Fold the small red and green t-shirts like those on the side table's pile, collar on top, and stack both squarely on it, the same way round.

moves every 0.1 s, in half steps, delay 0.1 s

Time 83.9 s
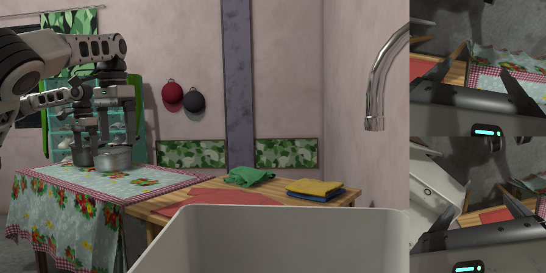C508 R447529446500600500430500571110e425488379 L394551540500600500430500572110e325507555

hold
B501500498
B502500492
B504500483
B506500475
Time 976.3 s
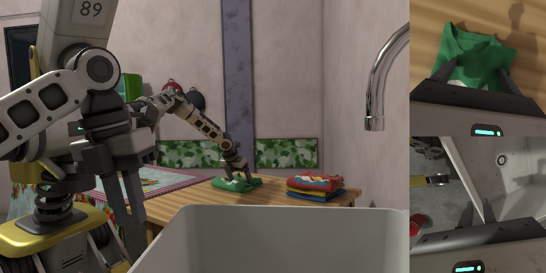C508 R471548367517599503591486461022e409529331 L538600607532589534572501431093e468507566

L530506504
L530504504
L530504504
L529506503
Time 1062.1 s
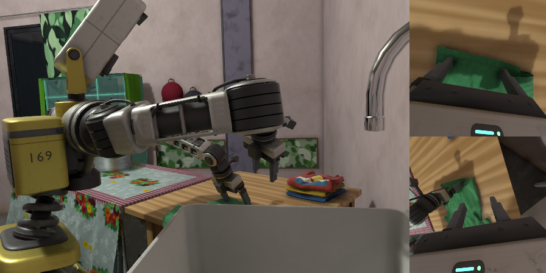C508 R540561482509587549560534428055e520509384 L527602539537589527560500420108e447528555

L513508517501500498500
L513508517501500498500
L512508519501498498500
L512508519
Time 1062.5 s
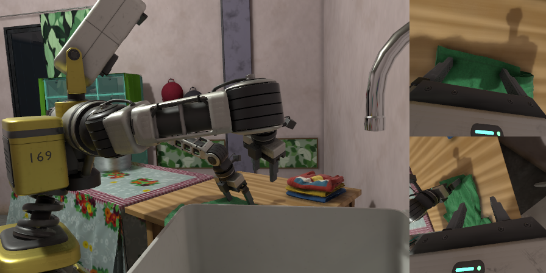C508 R540561482509587549560534428055e520509384 L529602542537588528560500420108e447529554

L512506519501498498500
L512506519
L513508517
L513506517501498498500
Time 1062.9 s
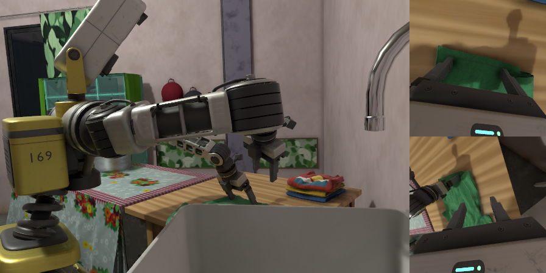C508 R540561482509587549560534428055e520509384 L532602545538588529561500421108e448529553

L512506519
L512508519501500498500
L511508518501500498500
L512508516501498498500
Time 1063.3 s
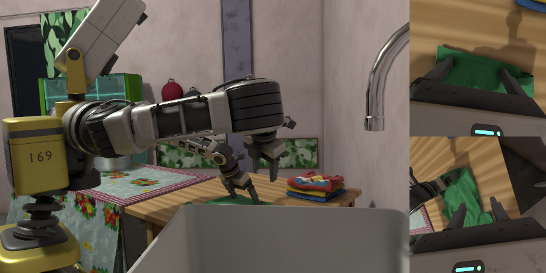C508 R540561482509587549560534428055e520509384 L535602549539587530562500421108e449530552

L513508517501498498500
L512508519501498498500
L512508519
L512508519501498498500
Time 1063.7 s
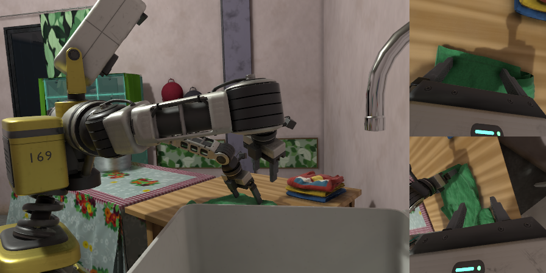C508 R540561482509587549560534428055e520509384 L537602552539586532563500422108e449531551

L513508517
L513508517
L512508519501500498500
L511506518
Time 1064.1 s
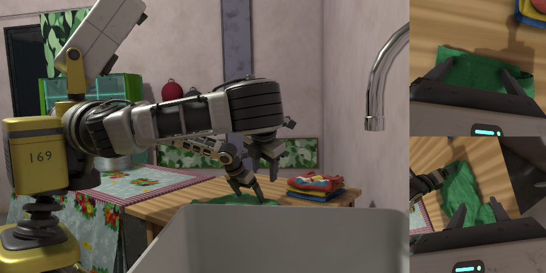C508 R540561482509587549560534428055e520509384 L541602556540586533563500423108e451533548

L511506518501498498500
L512508519
L510508515501498498500
hold
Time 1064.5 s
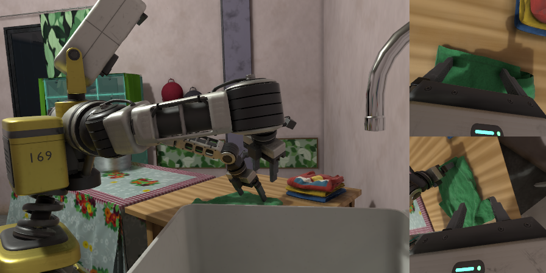C508 R540561482509587549560534428055e520509384 L543602559541585534564500423108e452533546

hold
hold
hold
L502506504500500500500
L506506510501500498500
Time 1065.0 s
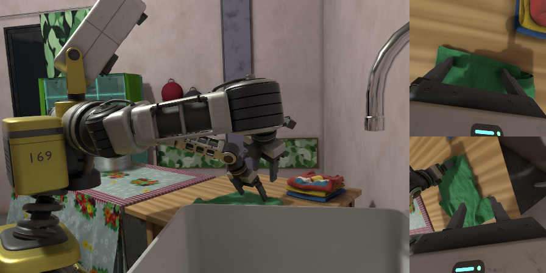C508 R540561482509587549560534428055e520509384 L543602559541584534564500424108e452534545

L509508512502500497500
L508508514505500496500
L508506514505500496500
L508506514505500496500
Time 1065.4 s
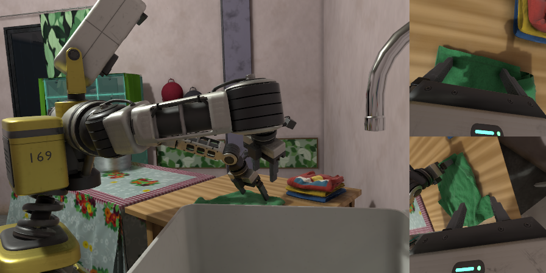C508 R540561482509587549560534428055e520509384 L545602561543582537564500423108e453534544

L506506510
L501508505501498498500
hold
hold
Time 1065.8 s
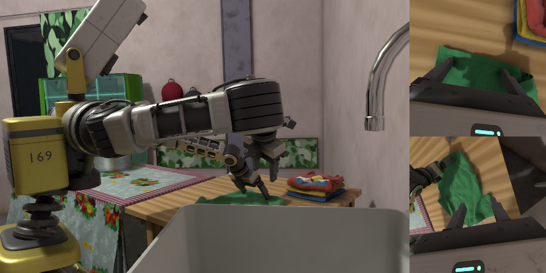C508 R540561482509587549560534428055e520509384 L546602563545581538565500424108e453535544

L497488501499500502500
L495474501
L495464501499500502500
L489464498498500503500
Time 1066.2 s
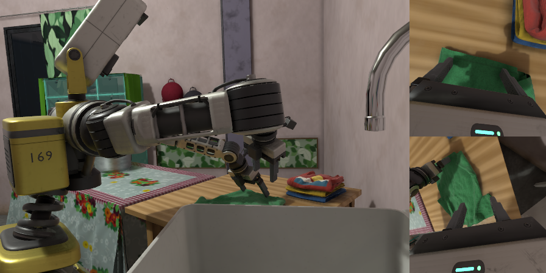C508 R541561482509587549560535428055e520509384 L545598563544581538565500424108e452533546

L489464496
L486466496497500501500
L482466494495500501500
L480468495492502502496
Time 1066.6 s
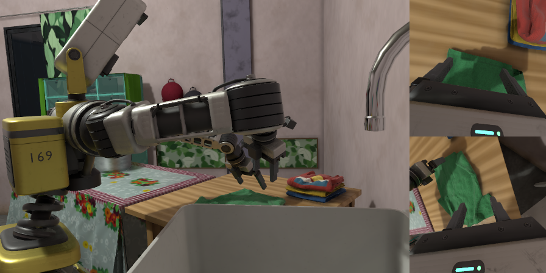C508 R541561482509587549560535428055e520509384 L543591562543583536565500424108e450528551

L478468494491502504500
L473468494491500504494
L468468491491500504500
L464470491491500504500
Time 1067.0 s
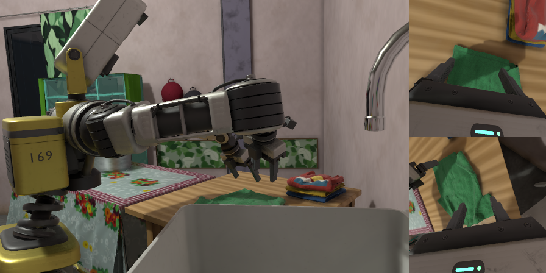C508 R541561482509587549560535428055e520509384 L537584561541586530564496424102e446523557

L460470489489500503500e467474534
L456470488490500501496e465476533
L450470487492500502500e460476533
L448472486491502504500
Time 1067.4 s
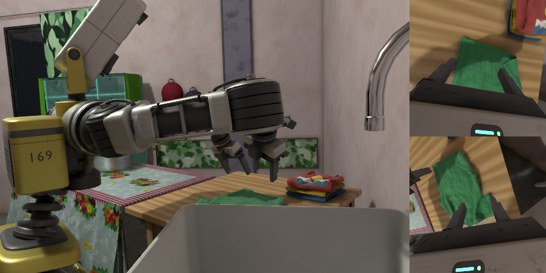C508 R541561482509587549560535428055e520509384 L528577558540588524564492424098e438518564

L443472486491502504500
L439472486491500504496
L436474484491500504500
L434474483489500503500
